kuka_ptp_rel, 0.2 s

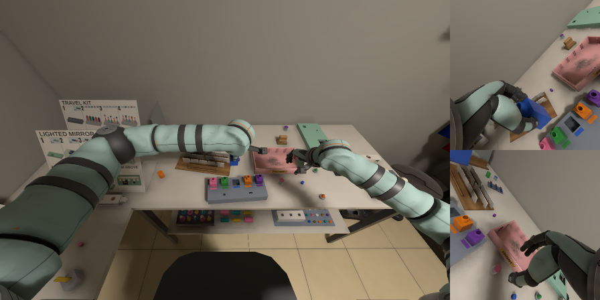R joints 25 62 -29 118 66 -81 63, 456 -275 183, 0 0 -100, 99 16 0, 43, tips 12 11 105, 20 67 105, 6 67 105. L joints 79 24 -72 100 80 -114 130, 466 -36 245, 0 1 -100, -100 -6 0, 27, tips 13 -20 104, 20 -59 106, 6 -59 105. Torso joints 343. Base. Head 0 45. Camera 94 -3 673, 68 0 -74, 0 -100 0

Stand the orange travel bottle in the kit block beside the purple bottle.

R: PTP_REL {A1 0.10, A2 -0.07, A3 -0.07, A4 0.05, A5 -0.02, A6 -0.17, A7 0.14}
R: GRIP(43.3)
L: PTP_REL {A1 -1.97, A2 -3.78, A3 -1.93, A4 -4.41, A5 -4.25, A6 2.61, A7 -0.10}
L: GRIP(12.0)
